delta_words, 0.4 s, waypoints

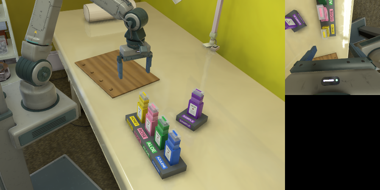R -5 614 993, 0 100 0, -90 0 -43, 110. Base. Camera 886, 3 59 81, 100 -4 0

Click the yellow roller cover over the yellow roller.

done
